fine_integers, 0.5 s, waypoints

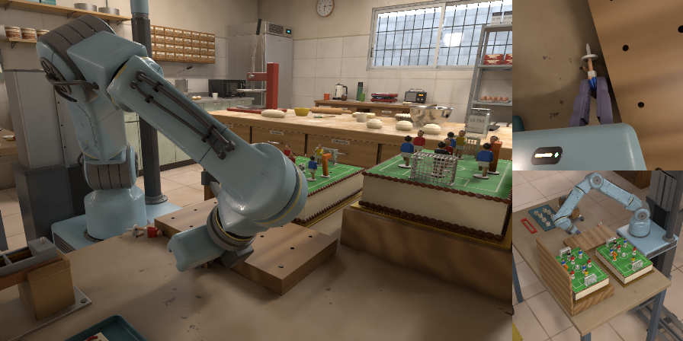R 510 -81 18, -64 7 -76, 11 99 0, 10. Base. Camera 864 -382 286, -62 73 -27, 76 65 1
50997,-8090,1759,-1385,-24381,-467,1007,0,0,0

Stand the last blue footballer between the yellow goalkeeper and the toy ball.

50901,-8052,3237,-1383,-24388,-466,0,3,15,0
